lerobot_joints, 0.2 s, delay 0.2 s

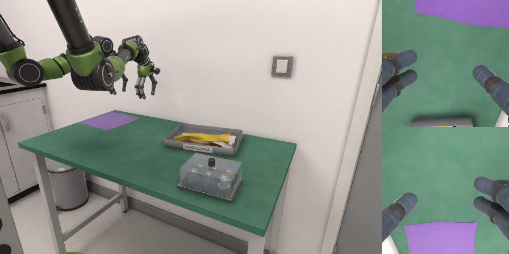R joints -22 19 90 -14 -71 -159, 612 -31 207, 0 0 -100, -100 -2 0, 59, tips 0 -39 145, 12 37 147, -12 37 147. L joints -9 13 98 -8 -72 -168, 602 156 208, 0 0 -100, 100 5 0, 58, tips 0 38 146, 12 -37 147, -12 -37 147. Torso joints 758. Base. Camera -268 -825 469, 80 50 -35, 53 -85 0
{"right_j1.pos": -22.3, "right_j2.pos": 19.0, "right_j3.pos": 89.7, "right_j4.pos": -14.2, "right_j5.pos": -70.8, "right_j6.pos": -158.9, "right_grip.pos": 47, "right_thumb_x.pos": 0.0, "right_thumb_y.pos": -38.7, "right_thumb_z.pos": 145.3, "right_index_x.pos": 11.5, "right_index_y.pos": 37.3, "right_index_z.pos": 146.8, "right_middle_x.pos": -11.5, "right_middle_y.pos": 37.0, "right_middle_z.pos": 146.7, "left_j1.pos": -8.7, "left_j2.pos": 13.0, "left_j3.pos": 98.4, "left_j4.pos": -7.9, "left_j5.pos": -72.1, "left_j6.pos": -168.4, "left_grip.pos": 46, "left_thumb_x.pos": 0.0, "left_thumb_y.pos": 38.1, "left_thumb_z.pos": 145.9, "left_index_x.pos": 11.5, "left_index_y.pos": -36.9, "left_index_z.pos": 146.7, "left_middle_x.pos": -11.5, "left_middle_y.pos": -37.0, "left_middle_z.pos": 146.6, "t1.pos": 757.7, "forward.pos": 0.0, "left.pos": 0.0, "turn_left.pos": 0.0}

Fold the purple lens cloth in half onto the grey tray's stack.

{"right_j1.pos": -22.2, "right_j2.pos": 19.1, "right_j3.pos": 89.6, "right_j4.pos": -14.1, "right_j5.pos": -70.8, "right_j6.pos": -159.0, "right_grip.pos": 47, "right_thumb_x.pos": 0.0, "right_thumb_y.pos": -39.0, "right_thumb_z.pos": 145.3, "right_index_x.pos": 11.5, "right_index_y.pos": 38.0, "right_index_z.pos": 146.8, "right_middle_x.pos": -11.5, "right_middle_y.pos": 37.2, "right_middle_z.pos": 146.8, "left_j1.pos": -8.8, "left_j2.pos": 13.0, "left_j3.pos": 98.3, "left_j4.pos": -8.0, "left_j5.pos": -72.1, "left_j6.pos": -168.4, "left_grip.pos": 47, "left_thumb_x.pos": 0.0, "left_thumb_y.pos": 38.4, "left_thumb_z.pos": 145.9, "left_index_x.pos": 11.5, "left_index_y.pos": -37.3, "left_index_z.pos": 146.8, "left_middle_x.pos": -11.5, "left_middle_y.pos": -37.4, "left_middle_z.pos": 146.6, "t1.pos": 757.7, "forward.pos": -35.1, "left.pos": 111.3, "turn_left.pos": 0.2}
